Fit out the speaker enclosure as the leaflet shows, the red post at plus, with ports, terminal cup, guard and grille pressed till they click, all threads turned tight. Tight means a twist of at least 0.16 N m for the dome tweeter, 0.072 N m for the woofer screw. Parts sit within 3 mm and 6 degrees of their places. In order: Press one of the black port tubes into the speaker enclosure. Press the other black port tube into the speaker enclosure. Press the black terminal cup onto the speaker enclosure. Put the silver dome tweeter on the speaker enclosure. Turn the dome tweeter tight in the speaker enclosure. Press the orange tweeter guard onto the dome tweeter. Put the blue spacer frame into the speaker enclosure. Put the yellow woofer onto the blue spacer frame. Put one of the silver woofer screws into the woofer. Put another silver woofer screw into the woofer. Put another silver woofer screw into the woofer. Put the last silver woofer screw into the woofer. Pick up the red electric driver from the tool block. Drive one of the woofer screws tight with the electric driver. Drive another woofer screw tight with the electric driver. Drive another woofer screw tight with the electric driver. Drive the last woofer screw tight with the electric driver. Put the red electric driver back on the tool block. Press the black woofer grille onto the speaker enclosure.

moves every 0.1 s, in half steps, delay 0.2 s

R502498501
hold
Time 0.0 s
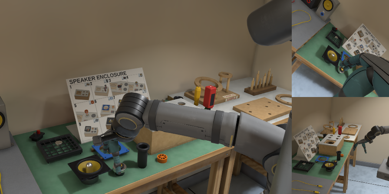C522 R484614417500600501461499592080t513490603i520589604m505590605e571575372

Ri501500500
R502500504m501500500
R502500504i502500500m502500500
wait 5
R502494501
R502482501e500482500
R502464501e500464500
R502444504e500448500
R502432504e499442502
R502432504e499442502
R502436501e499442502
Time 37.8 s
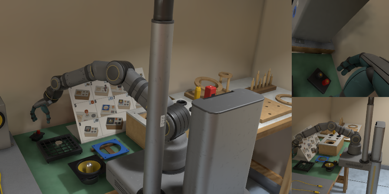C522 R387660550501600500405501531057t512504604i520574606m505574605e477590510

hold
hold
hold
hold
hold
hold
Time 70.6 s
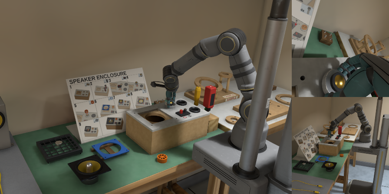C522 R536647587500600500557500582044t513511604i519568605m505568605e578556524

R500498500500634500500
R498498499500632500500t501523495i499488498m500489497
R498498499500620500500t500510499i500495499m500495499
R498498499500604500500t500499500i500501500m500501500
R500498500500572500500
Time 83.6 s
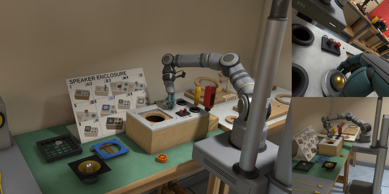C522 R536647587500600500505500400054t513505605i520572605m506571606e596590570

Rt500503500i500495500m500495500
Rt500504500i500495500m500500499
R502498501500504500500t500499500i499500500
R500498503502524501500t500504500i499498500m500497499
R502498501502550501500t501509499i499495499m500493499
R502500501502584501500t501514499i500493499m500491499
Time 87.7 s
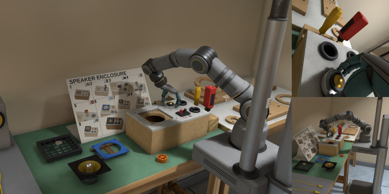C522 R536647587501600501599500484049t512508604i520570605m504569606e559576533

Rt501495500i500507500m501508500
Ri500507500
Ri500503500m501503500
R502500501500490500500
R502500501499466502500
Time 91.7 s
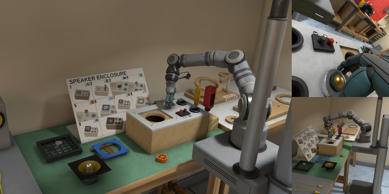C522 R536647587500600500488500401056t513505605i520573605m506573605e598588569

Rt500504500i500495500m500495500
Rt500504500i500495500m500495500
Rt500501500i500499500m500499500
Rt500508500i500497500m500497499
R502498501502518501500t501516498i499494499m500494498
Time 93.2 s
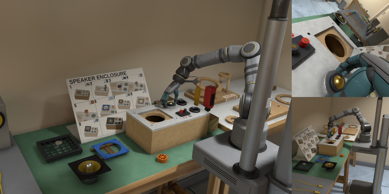C522 R536647587501600500408501462044t512510604i520566605m506567605e618570559

R500500500502622501500
R500500500502608501500
R500500500500592500500
R500500500500580500500
R500500500501566498500
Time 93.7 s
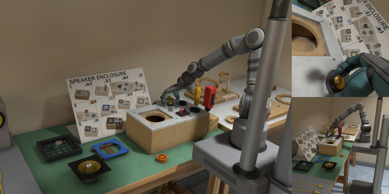C522 R536647587500600500410500543044t511510604i520567605m506567605e609553539

R500500500501556498500
R498500499501546498500
R498500499500542500500
R500500500500542500500e459498459
R500500500501550498500t504519497
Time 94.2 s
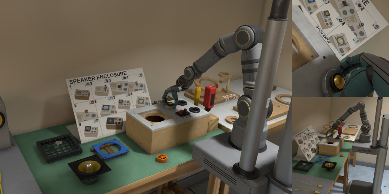C522 R536647587500600500434500576044t512510604i520567605m506567605e596550525

R500498500501558498500e456504462
R499498502503570497500
R499498502503586497500
R499498502503602497500
R499498502503616497500
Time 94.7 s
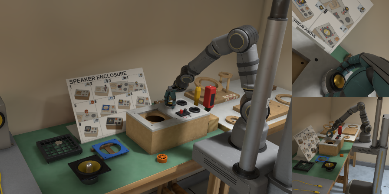C522 R536647587499600499472501596044t513511604i521568605m506568605e587550518

R497498500503626497500
R497498500503632497500
R497498500500634497500
R497498500500636497500
R497498500498636499500
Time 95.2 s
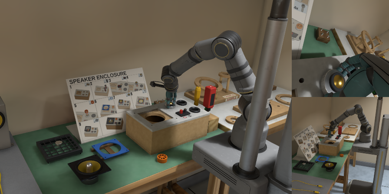C522 R537647587499600501556500583044t513510604i521567605m506567605e571558517

R498498499498634499500
R498498499498628499500t508519497m499490498
R498498499498614499500
R497498500498594499500t514518498i497490499
R497500500498560499500
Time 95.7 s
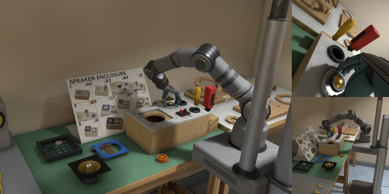C522 R536647587500600501600500506043t506511604i522567605m506568605e558573527

Rt515518498m499489498
R498500499500512500500
R498500499
hold
Rt511517498m499490498
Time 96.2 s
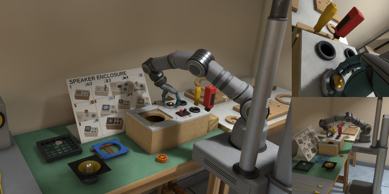C522 R536647587500600501598500480044t510511604i522567606m506568606e557577531

Rt505507499i498496499m499495499
Rt499500500i500501500m500501500
Rt500499500
Rt500498500i500501500m500502500
R500500500t500498500i500501500m500502500
Rt500496500i500503500m500503500
Rt501492500i499509500m500508500
Rt502493500m500506500
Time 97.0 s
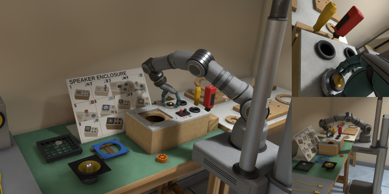C522 R536647587500600501598500480050t510508604i522571605m506571606e557578531

Rt502495500i499504500
Rt502498500m499501500
hold
hold
R502470501
R502442494500498500500t500503500i499498500m500498500
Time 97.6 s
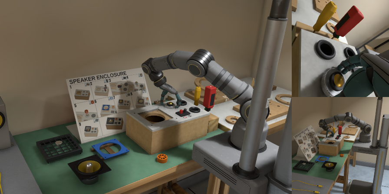C522 R536647587500600501598500480064t512501604i521578606m505578606e557578531

R512424474500490500500i499500500m500499500
R526428446499478502500t500509500i499497500m500496499
R540448415497466500500t500502500i500497500m500498500
R547468392498456499500t500506500m500497500
R544488377498450499500t500498500m500499500
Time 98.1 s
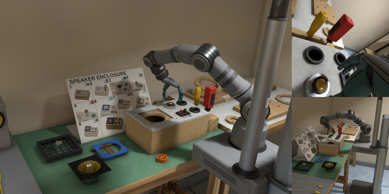C522 R540634578499600500600501492055t513507604i520575606m505575605e563567524

R537500370498446499500
R521514370498444499500
R507526371500444500500m500501500
R488538375500444500500
R474544378500446500500
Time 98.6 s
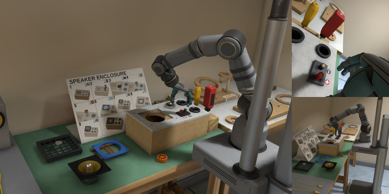C522 R545635554500600500597500526056t512505604i520574606m505574605e580552510

R461552383498448499500
R453560393498450499500
R450576405498456499500
R447590421500462500500
R446600431499468502500
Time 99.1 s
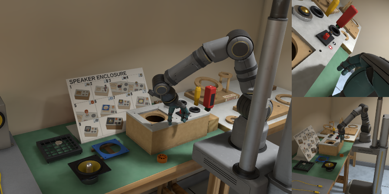C522 R537646531500600501581499559056t512505604i520574606m505574605e580553502

R446602440499470502500
R454592449499474502500
R463574460499480502500
R477546477499488502500
hold
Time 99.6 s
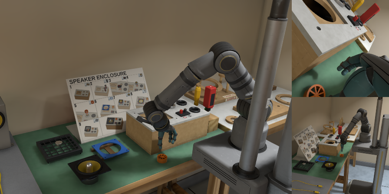C522 R527666518501600501567499574056t512505604i520574606m505574605e567564494

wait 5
R500498503
hold
hold
R500516506
R501534508
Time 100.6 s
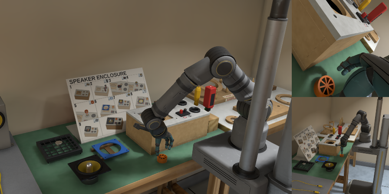C522 R525668517500600500565500576056t512505604i520574606m505574605e565565493

R501546508
R500546506t500503500i500498500m500497500
R502534501t500505500i500496500m500495500
R502520501497498500500
Ri500496500m500496500
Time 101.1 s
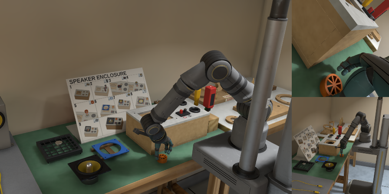C522 R525676518500600500565500576052t513507604i520572606m505572605e561570492

Rt500504500i500499500m500498500
R502500501500500500500t500501500i500499500
Rt500503500i500498500m500498500
Rt501508499i500495499m500495499
Rt500504500i500496500m500495500
Rt500504500i500495500m500495500
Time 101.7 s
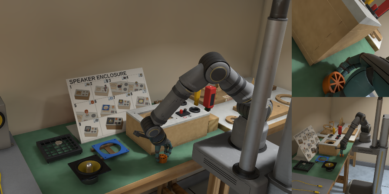C522 R525677518500600500565500576043t513512604i520568606m505568605e561570492

Rt500498500i500495500m500501500
Ri500498500
Rt500507499m500497499
Rt501514498i500496499m500493499
Rt501511499i500497499m500495499
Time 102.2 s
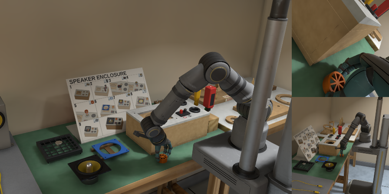C522 R525677518500600500565500576040t513512604i520564605m505566605e560570492

Rt501510499i499495499m500495499
Rt501511499m500494499
Rt500512498i499494499m500493499
hold
Ri500493499
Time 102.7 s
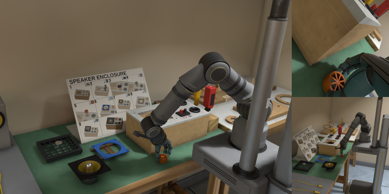C522 R525677518500600500565500576036t513515605i520564605m505564605e561570492

Rt501513497m500493498
R500482503
R500452503t501514497
R500416506m500493498
R502388510500498500500i499493499
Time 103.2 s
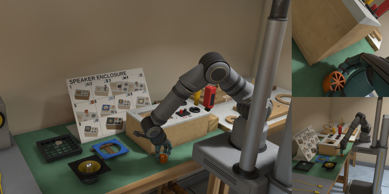C522 R525676518500600500565500576036t513515604i521563605m505564605e562569492

R502370513t501515497m500492498
R504360517500496500500t501517497i499492499
R506366529501494498500
R509380553501490498500
R514406584501484498500m500491498
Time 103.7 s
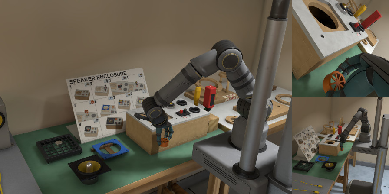C522 R525650520500600500563501578035t513515604i520563605m505564605e575557498

R519436612500478500500
R521460630500474500500
R522474639500470500500
R522478642500470500500
R524480643500470500500
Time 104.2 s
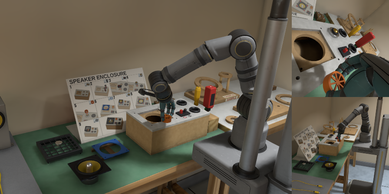C522 R528637538500600500553500585035t513515604i520563605m505564605e585551506

R525480642502470501500
R525482642502470501500
R523486640502470501500
R522494642500470500500
R519510623501474498500
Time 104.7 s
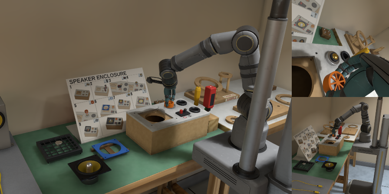C522 R533633567500600499533501594035t513515604i520563605m505564605e590549512

R515530593501480498500
R509538556
R505528528502494501500
R502514510
hold
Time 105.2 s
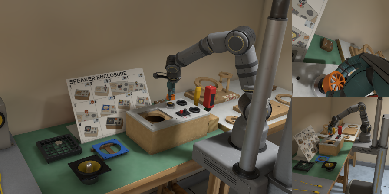C522 R536636587501600500519500598035t513515604i520563605m505564605e584551516

hold
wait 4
R500500500
hold
hold
R499510502498500499500
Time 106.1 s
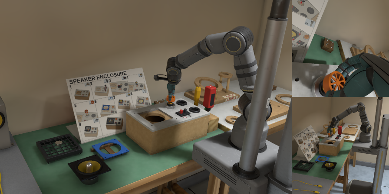C522 R536637587500600500518500598035t513515604i520563605m505564605e584551516

R499520502498500496500
R499530502
R500530500
R502522501
R502512501
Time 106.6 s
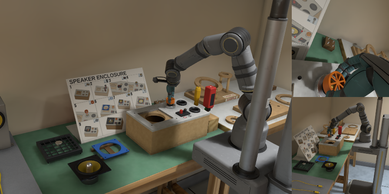C522 R536641587502600500518500598035t513515604i520563605m505564605e581552516

hold
hold
Rt502513498i499494499m500493498
Rt501504500i500498500m500498500
Rt500499500i500501500m500501500
Rt500499500
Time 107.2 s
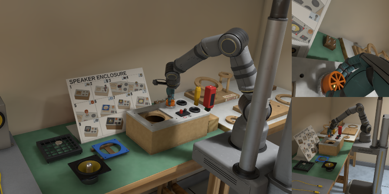C522 R536643587502600500518500598036t513515605i520563605m505564605e580553516

Rt500499500i500502500m500502500
Rt500498500i500503500m500503500
Rt500495500i500505500m500505500
Rt500496500i500503500m500503500
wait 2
R502496501
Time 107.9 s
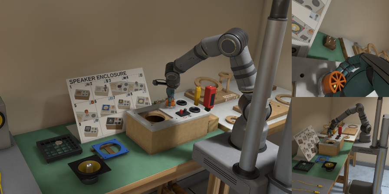C522 R536643587502600500518500598047t513509605i521569605m505569605e580553516

R502480501500500503500i499501500
R503466503499500504500t500501500
R503466503
R503476503500500503500t500503500i500497500m500497500
R502490501t500508500i500491500m500492500
R500500500t500502500i500499500m500499500
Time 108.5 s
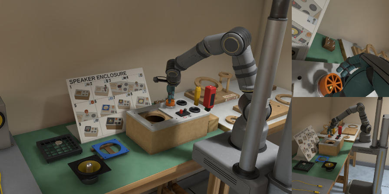C522 R536639587500600499518501598047t513510605i520569605m505569605e584551516

R500506500t500508499i500497500m500497499
R502508501t499503500i500496500m500496500
R502508501t499504500
R502510501t500503500i500495500m500496500
R500512500t500504499
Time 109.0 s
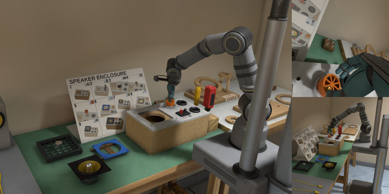C522 R536639587500600500518500598032t513517604i520562605m505562605e584551516

R500516500t501510498i500495499m500496499
R500520497t500501500i500499500m500499500
R501524496t501507499i500496499m500497500
R500530494t501513497i499493498m500494499
R500534494t501515496i499492498m500493499
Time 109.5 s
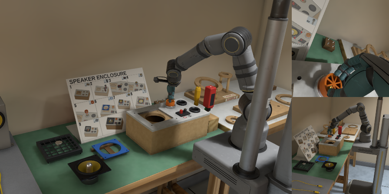C522 R536640587500600501518499598027t513520604i520559605m505560604e583552516

hold
hold
hold
R500502497
R494474498497496497500t502513497
R472464486497476497500t501503500i500499501m500504501
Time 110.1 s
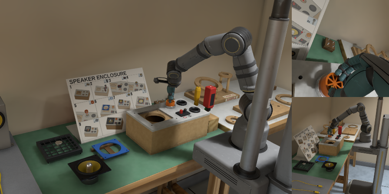C522 R536640587499600501518499598024t512522604i520561605m506557604e583552516

R449458474497456500500t501482502i500512502m500520502
R429474462497438500500t500462502i500529501m500533502
R421490457500430500500t500467499i500528498m500527500
R416500453500426500500
R419504450500424500500
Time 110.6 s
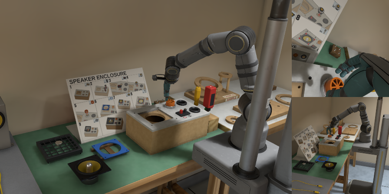C522 R528635582500600500494500600065t513502606i520578607m506580607e587550515

R419506447499424502500t500497499
R420508446499424502500
R423510446499424502500
R424510444499424502500
R425510443499424502500
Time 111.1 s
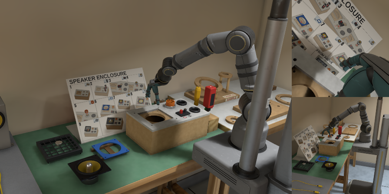C522 R511636572501600500444500583080t513490603i520589604m506589606e586551516

R425510440499424502500
R428512437499424502500
R429512435499424502500
R432514435499424502500
R433518433499424502500
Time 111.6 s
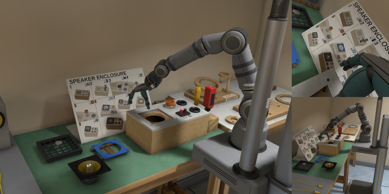C522 R495639559501600500410501543080t513490603i520589604m506589606e582554524

R435526432499424502500
R436540430499426502500
R439560430499428502500
R442582430499430502500
R447598433499432502500
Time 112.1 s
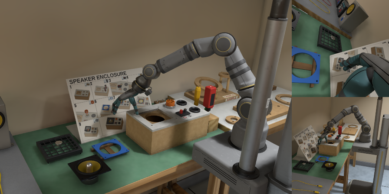C522 R481644545501600501400501491080t513490603i520589604m506589606e575563538

R452606434499436502500
R461596444499446502500
R469578454499458502500
R481548473499472502500
hold
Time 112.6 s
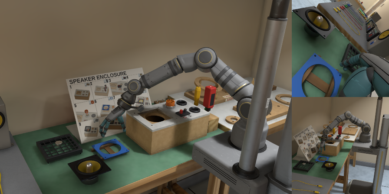C522 R471663532500600500414501449080t513490603i520589604m506589606e561584546

hold
R503500500
hold
hold
hold
Ri498500500m499488500
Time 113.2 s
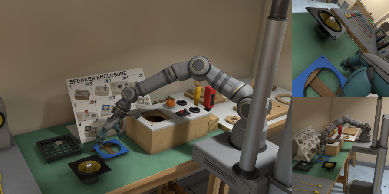C522 R469668529500600500419500441080t513490603i520589604m506589606e560588546

Ri496500500m498462488
Ri494500500m499452468
Rm500465462
Ri497500500m501484473
Rm501496489
Rm501498494
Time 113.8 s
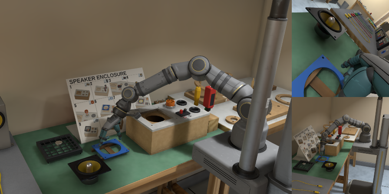C522 R469668529500600500419500441062t513490603i514589604m504539572e560587546

Rm500500495
R502504501t500510501i500495501
R502512504t500516501i500490501
R502520504t500515501i500488501
R503524505t500506500i500491499
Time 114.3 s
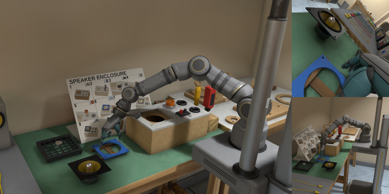C522 R469668529500600500419500441053t513495604i513585605m505537562e559588546

R502530504t500503500i500501500
R502538504t500511500i500494501m500500499
R503536503t500509501i500495501
R502524501t500498501i500501500
Rt500484500i500512499m500500501
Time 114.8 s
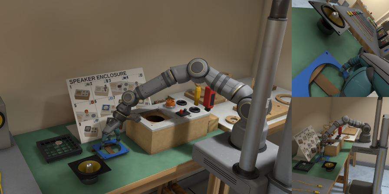C522 R469674530500600500419500441033t513510605i513574606m505537562e558592547

R502502501t500481499i500514498
hold
Ri500506499
Rt500491498i500508498
Rt499490497i499509497
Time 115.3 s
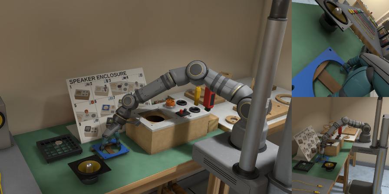C522 R469677530500600500419500441047t513499606i513580606m505537562e558593547

Rt499488497i499510497
Rt499487496
Rt500486496i500512496
Rt500485495i500513495
Rt500484495i500514495
Rt500483494i500515495
Rt500482493i500514495
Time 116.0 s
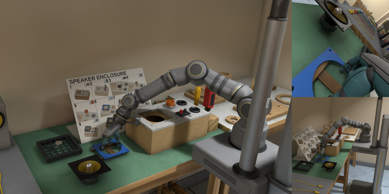C522 R469677530500600500419500441047t513499605i513580606m505537562e558593547

Rt500481493i500514496
Rt501480493i500513497
Rt502481494i500513497
Ri500512497
Rt501483494
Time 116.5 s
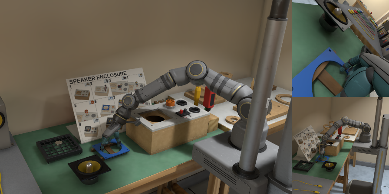C522 R469676530500600500419500441048t514496604i513577606m505537562e558593547

Rt499484494i500513497
Rt499485494i500513497
Rt500486495i500512497
hold
Rt500487496i499511498
Rt500489497
Ri499510498
Rt500490497
Ri500509498
